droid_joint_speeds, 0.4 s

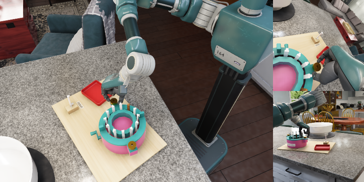R joints 113 36 -119 107 -106 91 -51, 551 -161 108, 3 4 -100, 51 -86 -2, 19, tips 15 23 124, 15 71 126, 7 44 71, -10 40 64, -21 38 57. Torso joints 723. Base. Camera 785 281 721, -41 -52 -75, -78 62 -1

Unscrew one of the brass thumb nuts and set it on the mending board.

[-0.03, -0.08, 0.02, -0.10, 0.12, 0.12, 0.19, 0.80, 0.000, 0.000, 0.000, 0.000, 0.000, 0.000, -0.002, 0.000, 0.009, 0.000, -0.002, 0.003, -0.001, 0.000, 0.003, 0.000, 0.000, 0.000, 0.000]
